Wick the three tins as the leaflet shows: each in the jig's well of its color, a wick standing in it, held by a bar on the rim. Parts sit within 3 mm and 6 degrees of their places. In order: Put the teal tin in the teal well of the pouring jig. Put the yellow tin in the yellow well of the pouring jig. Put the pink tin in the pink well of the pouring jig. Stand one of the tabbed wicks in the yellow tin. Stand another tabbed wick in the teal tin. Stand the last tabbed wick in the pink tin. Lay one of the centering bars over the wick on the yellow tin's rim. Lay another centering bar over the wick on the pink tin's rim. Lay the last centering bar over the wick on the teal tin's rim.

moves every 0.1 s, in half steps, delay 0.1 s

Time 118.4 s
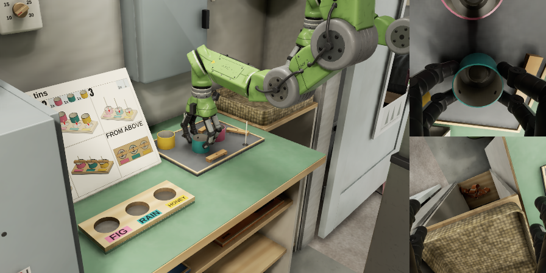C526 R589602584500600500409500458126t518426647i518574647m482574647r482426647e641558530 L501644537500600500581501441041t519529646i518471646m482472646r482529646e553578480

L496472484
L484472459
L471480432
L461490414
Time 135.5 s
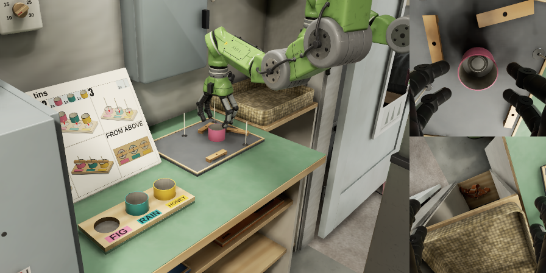C526 R589602584500600500409500458126t518426647i518574647m482574647r482426647e641557530 L514636558500600500581500442063t518540646i518460646m482460646r482540646e553571491

L501540497t501500500i500501500m500501500r500499500
L502532499503500501500t500496500i500506500m500506500r500494500
L502518499t500500501i500498500m500499500r500502500
Lt500499500r500501500
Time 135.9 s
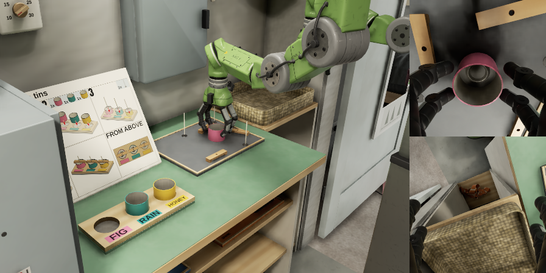C526 R589602584500600500409500458126t518426647i518574647m482574647r482426647e641557530 L514644557500600501581500442054t519536646i518466646m482465646r482534646e553573491

Lt500501500
Lt500497499i500503500m500503500r500497500
Lt500495500i500505500m500505500r500495500
hold
Lt500495500i500505500m500505500r500495500
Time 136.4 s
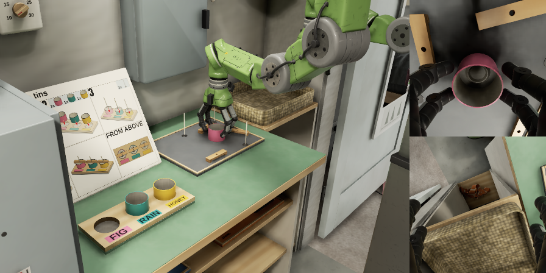C526 R589602584500600500409500458126t518426647i518574647m482574647r482426647e641557530 L514644557500600501581501442051t518534646i518466646m482466646r482534646e553574491

Lt500495500i500504500m500505500r500495500
Lt500495500i500504500m500505500r500495500
Lt500499500i500501500m500501500r500499500
Lt500497499i500506499m500506499r500494499
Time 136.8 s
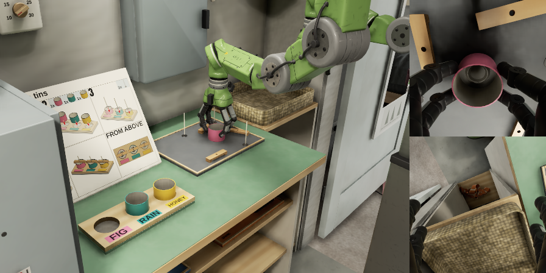C526 R589602584500600500409500458126t518426647i518574647m482574647r482426647e641557530 L514644557500600501581501442043t519529647i518470646m482470647r482529647e553574491

Lt500493498i500511497m500512497r500489497
Lt500491497i500514496m500515496r500486496
Li500513497
Lm500513497
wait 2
L498482497
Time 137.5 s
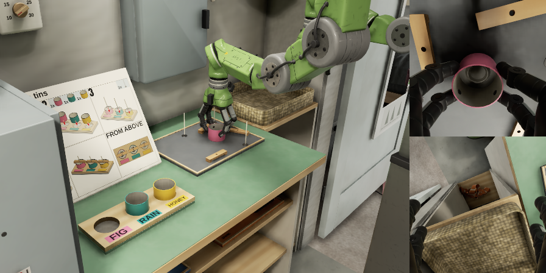C526 R589602584500600500409500458126t518426647i518574647m482574647r482426647e641557530 L514644557500600501581501442040t519528646i518472646m482472646r482528646e553574491

L496462493
L489442476
L478432453
L463448429
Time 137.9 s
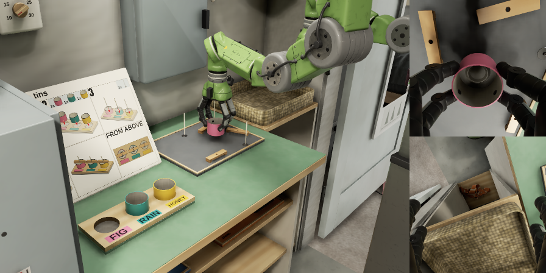C526 R589602584500600500409500458126t518426647i518574647m482574647r482426647e641557530 L512636555500600501581501442040t519528646i518472646m482472646r482528646e553572489

L452474410
L447492401
L446498400
L446502400
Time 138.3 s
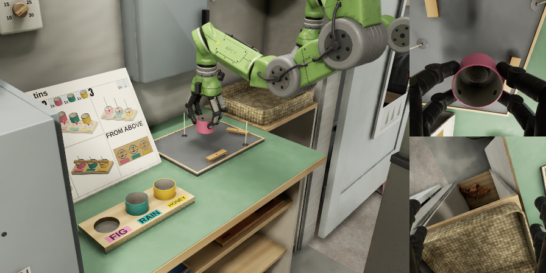C526 R589602584500600500409500458126t518426647i518574647m482574647r482426647e641557530 L503628538500600502581501442040t519528646i518472646m482472646r482528646e554572479

L446504400
L449504400
L449504400
L446504400
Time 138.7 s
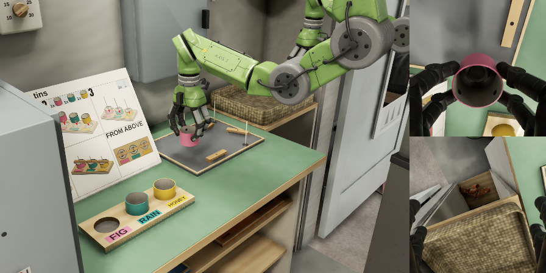C526 R589602584500600500409500458126t518426647i518574647m482574647r482426647e641557530 L491628516500600502581501442040t519528646i518472646m482472646r482528646e555573472

L446502400
L446502400
L447502401
L447502401
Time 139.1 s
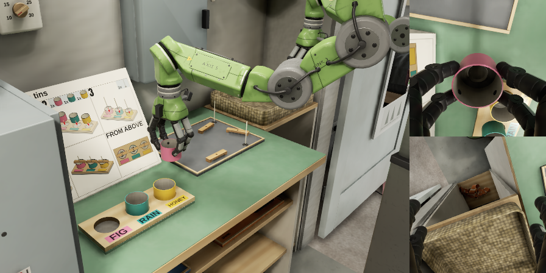C526 R589602584500600500409500458126t518426647i518574647m482574647r482426647e641557530 L479629495500600502581501442040t519528646i518472646m482472646r482528646e552573469

L446504400
L446502400
L446502400500500500500
L446502400
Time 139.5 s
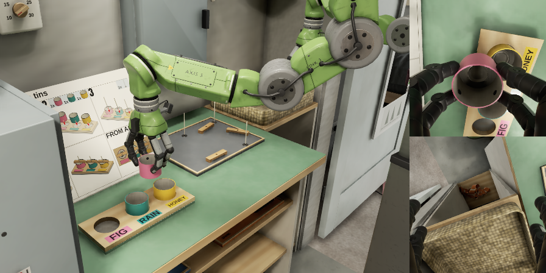C526 R589602584500600500409500458126t518426647i518574647m482574647r482426647e641557530 L468629474500600502581501442040t519528646i518472646m482472646r482528646e544573465

L446502400
L446502400
L449508405
L458526420
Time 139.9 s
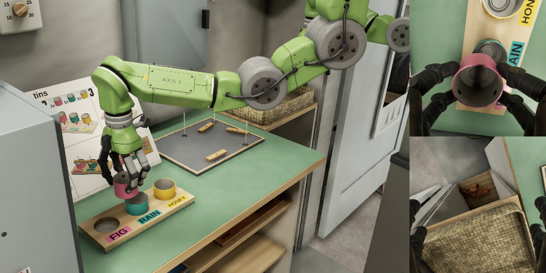C526 R589602584500600500409500458126t518426647i518574647m482574647r482426647e641557530 L456629452501600503581501441040t519528646i518472646m482472646r482528646e532570458

L469544444
L482548469
L493540488
L501524497
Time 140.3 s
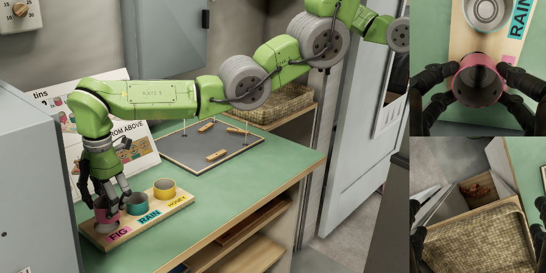C526 R589602584500600500409500458126t518426647i518574647m482574647r482426647e641557530 L449637439501600503581501442040t519528646i518472646m482472646r482528646e523568453

L503508501499500503500
hold
L500502500
L500502500
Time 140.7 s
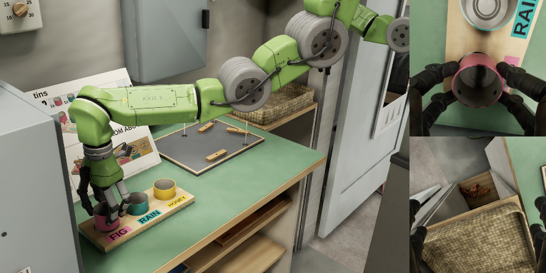C526 R589602584500600500409500458126t518426647i518574647m482574647r482426647e641557530 L449640439500600502581501442040t519528646i518472646m482472646r482528646e523569453

L500502500
L498508501498500501500
L498514501
L499518503
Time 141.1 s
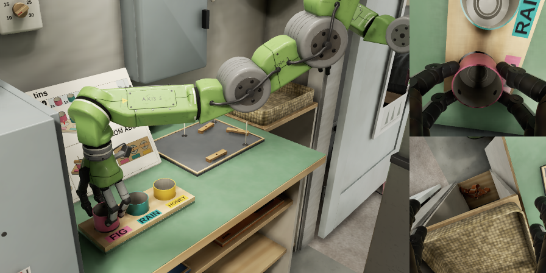C526 R589602584500600500409500458126t518426647i518574647m482574647r482426647e641557530 L448641439500600502581501442040t519528646i518472646m482472646r482528646e523569453

L500520500t500494499i500509498m500510498r500491498
Lt500498500i500503500m500503500r500497500
Lt500501500i500499500m500499500r500501500
L503502501t500501500i500499500m500499500r500501500
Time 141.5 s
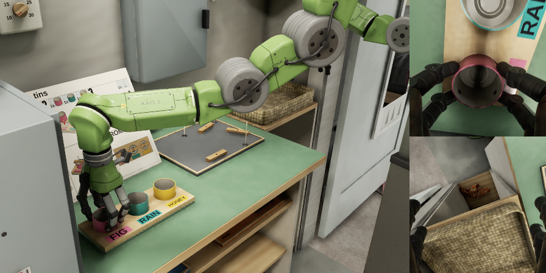C526 R589602584500600500409500458126t518426647i518574647m482574647r482426647e641557530 L448644439500600501581501441041t519528646i518471646m482471646r482528646e522569453

Lt500502500i500498500m500498500r500502500
Lt500502500i500498500m500498500r500502500
Lt500506500i500495500m500494500r500506500
Li500495500
Lm500496500
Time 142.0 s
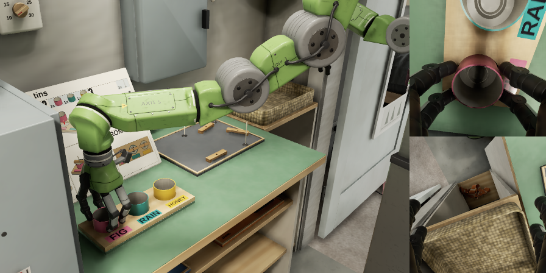C526 R589602584500600500409500458126t518426647i518574647m482574647r482426647e641557530 L448644439500600501581501441050t519533646i518467646m482467647r482533646e523569453

hold
hold
hold
L503484501t500503500i500497500m500498500r500502500
L506466506t500498500i500502500m500503500r500497500
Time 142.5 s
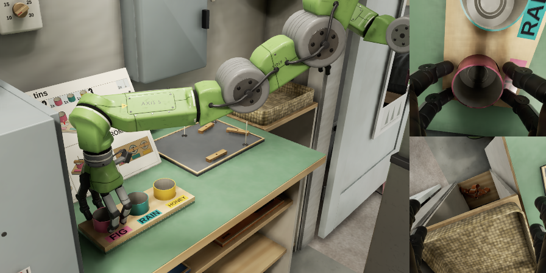C526 R589602584500600500409500458126t518426647i518574647m482574647r482426647e641557530 L448644439500600501581501441055t519536646i518464646m482464647r482536646e523569453

L522458527500504500500t500492500i500508500m500509500r500492500
L541460548500508500500t500488500i500512500m500512500r500488500
L555472566500512500500t500488500i500512500m500512500r500488500
L564484577500514500500t500489500i500512500m500511500r500488500
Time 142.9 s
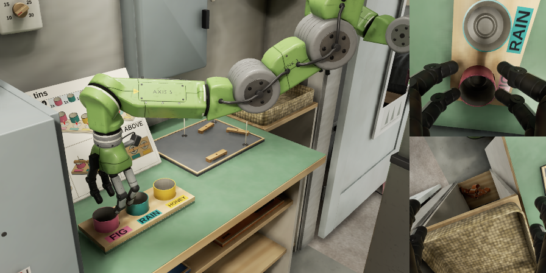C526 R589602584500600500409500458126t518426647i518574647m482574647r482426647e641557530 L453635446499600501579502438039t519527646i518472646m482473647r482528646e529570456

L566494582499514498500t500498499i500504499m500504499r500496499
L567496584499514498500t500494498i500509497m500510497r500491497
L567496584502514499500t500498500i500503500m500503500r500497500
L569494583502514499500i500502500m500503500r500497500
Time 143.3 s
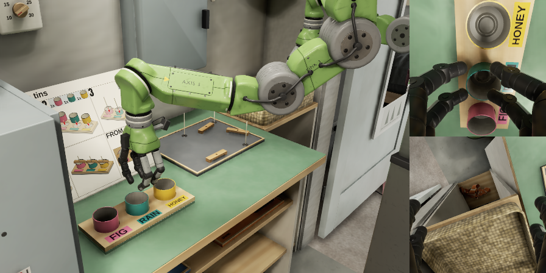C526 R589602584500600500409500458126t518426647i518574647m482574647r482426647e641557530 L468633464498600500572501430021t519519645i518482645m482483645r482518645e544574462

L566494582501514497500t500497500i500505499m500505499r500494499
L566494582501514497500t500501501i500499501m500499501r500501501
L566496582502514499500t500498499i500503499m500504499r500497499
L566496582502514499500t500501501i500497502m500496502r500504502
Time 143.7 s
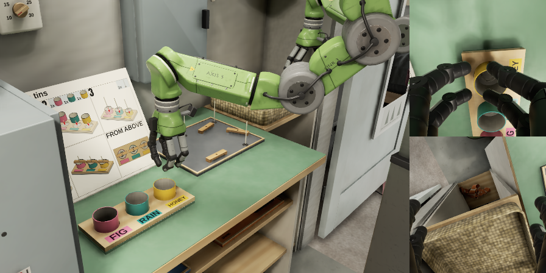C526 R589602584500600500409500458126t518426647i518574647m482574647r482426647e641557530 L482631482499600500564501423018t519518646i518484645m482485646r482515645e556574465

L567496584501514497500m500497501
L566494582501514497500r500503501
L566494582502514499500
L567494584502514499500
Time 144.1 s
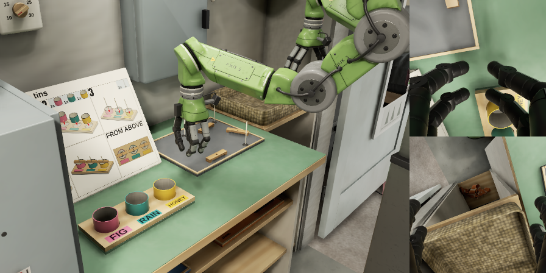C526 R589602584500600500409500458126t518426647i518574647m482574647r482426647e641557530 L496629499499600500556500417020t519518647i518482647m482482647r482518647e564573465

L567494584501514497500
L566496582501514497500
L566496582502514499500
L566496582502514499500
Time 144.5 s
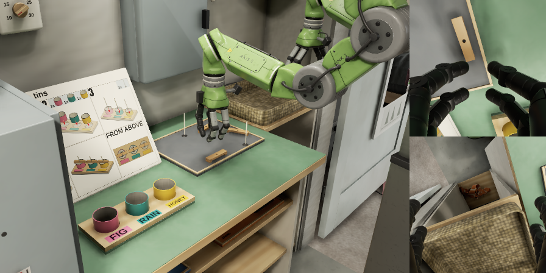C526 R589602584500600500409500458126t518426647i518574647m482574647r482426647e641557530 L510628517499600499547500412020t519518647i518482647m482482647r482518646e567572465

L567494584502514499500
L566494582501514497500
L564494577501514497500
L557496569502512499500
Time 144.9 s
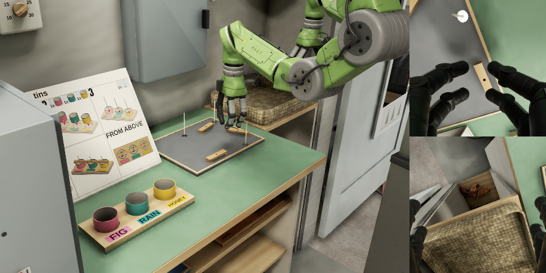C526 R589602584500600500409500458126t518426647i518574647m482574647r482426647e641557530 L525626535499600499537500407020t519518647i518482647m482482647r482518646e565570469

L543498552502508499500
L528498535502506499500
L514500517
hold
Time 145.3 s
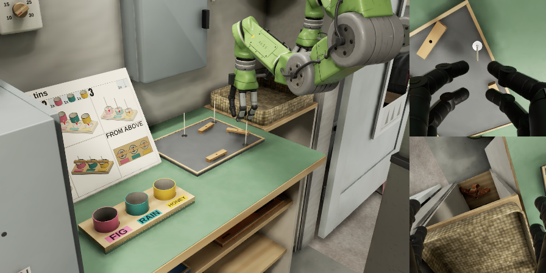C526 R589602584500600500409500458126t518426647i518574647m482574647r482426647e641557530 L533625545499600500532500405020t519518647i518482647m482482647r482518646e564569475

hold
hold
L501514497t499498499i500502499m500502499r500498499
L501526497501502497500i500503499m500503499
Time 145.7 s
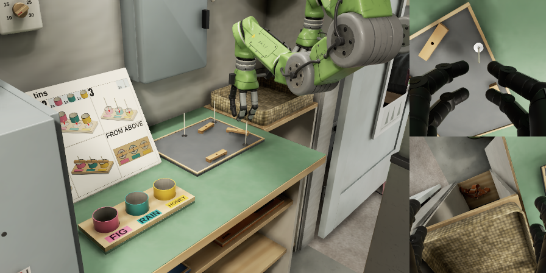C526 R589602584500600500409500458126t518426647i518574647m482574647r482426647e641557530 L533625545499600500531500405020t519518647i518482647m482482647r482518646e564569475

L499534498t500499500i500502500m500501500r500499500
L499538498t500499500i500502500m500502500r500499500
L501534497m500501500
L502528499t500499500r500498500
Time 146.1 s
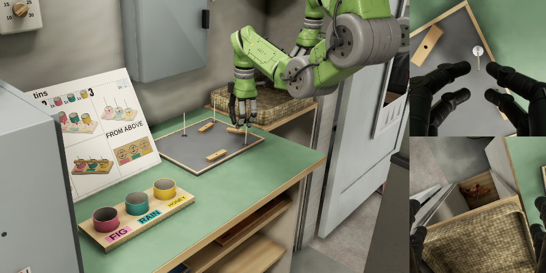C526 R589602584500600500409500458126t518426647i518574647m482574647r482426647e641557530 L533633545501600500531500405016t518516646i518484646m482484646r482516646e564571475

Lr500500501
L502506499i500502500m500502500r500499500
Li500500501m500500501
Lt500499500i500502500m500501500r500498500
Lm500501500
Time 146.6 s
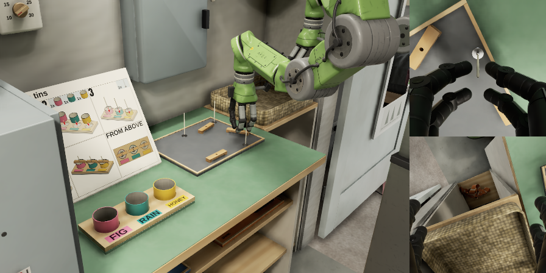C526 R589602584500600500409500458126t518426647i518574647m482574647r482426647e641557530 L533635545500600500531500405013t518515646i518486647m482485646r482515646e564572475

Lt500496500i500505500m500505500r500496500
Lr500496500
Lt500496500i500505500m500505500r500496500
Lt500496500i500505500m500505500r500496500
Lt500496500i500505500m500505500r500496500
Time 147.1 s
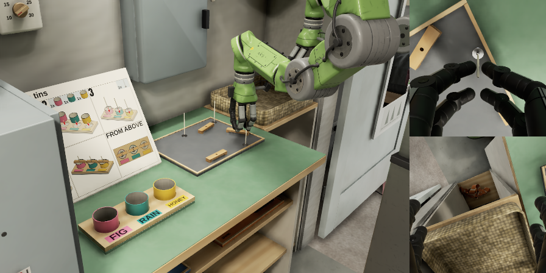C526 R589602584500600500409500458126t518426647i518574647m482574647r482426647e641557530 L533635545500600500531500405004t518511646i518491647m482490647r482511646e564572475

Lt500496500i500504500m500505500r500495500
Lt500501500i500501500r500495500
Lt500499499i500504498m500503499r500498499
hold
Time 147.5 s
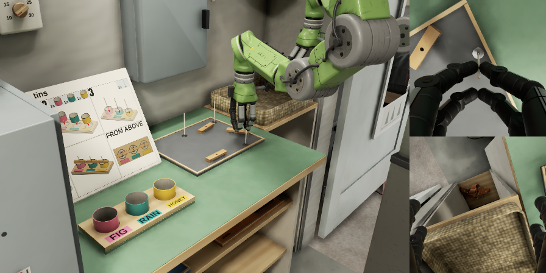C526 R589602584500600500409500458126t518426647i518574647m482574647r482426647e641557530 L533635545500600500531500405001t518509647i518493647m482494647r482507647e564572475

Lt500497499r500498498
Li500503499r500498499
hold
hold
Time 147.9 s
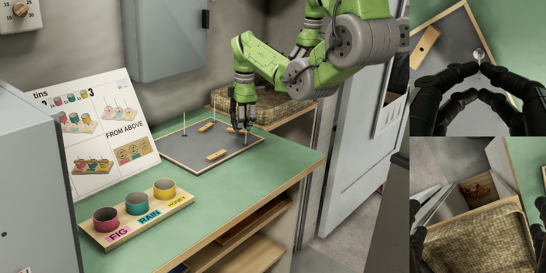C526 R589602584500600500409500458126t518426647i518574647m482574647r482426647e641557530 L533635545500600500531500405000t518509646i518494647m482494647r482508646e564572475

L499482498
L496462493
L485442477
L470434459
